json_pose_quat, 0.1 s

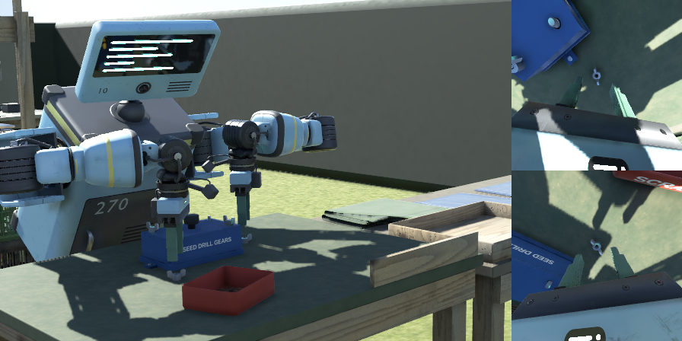R 500 -139 61, -1 1 -100, 68 -74 -1, 50. L 357 175 63, 1 0 -100, -66 75 0, 50. Base. Camera 1896 -1137 490, -74 65 -15, 66 75 -2
{"right": {"position": [0.500, -0.139, 0.061], "rotation": [0.005, -0.932, -0.363, 0.006], "gripper": 0.050}, "left": {"position": [0.357, 0.175, 0.063], "rotation": [0.003, -0.351, 0.936, 0.001], "gripper": 0.050}, "base": [0.000, 0.000, 0.000]}

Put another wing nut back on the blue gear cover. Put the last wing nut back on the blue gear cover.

{"right": {"position": [0.500, -0.139, 0.048]}, "left": {"position": [0.359, 0.176, 0.050], "rotation": [0.004, -0.351, 0.936, 0.001]}}
